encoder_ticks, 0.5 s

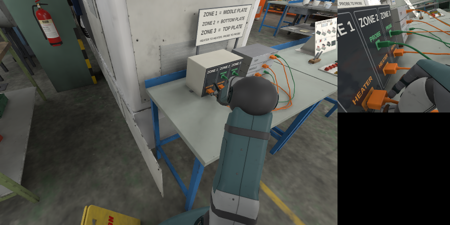R joints 30 31 100 -10 69, 686 -314 43, 77 21 -60, 21 -98 -6, 8, tips 15 30 125, 15 62 126, 6 43 74. Torso joints 476. Base. Head -15 42. Camera 21 151 575, 72 -19 -67, -26 -97 0
2385,2405,3187,1931,2829,8,15,30,125,15,62,126,6,43,74,476,0,0,2048,1876,2526

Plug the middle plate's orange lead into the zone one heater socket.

2379,2411,3177,1935,2831,0,15,40,125,15,62,126,6,43,74,476,0,0,2048,1877,2524
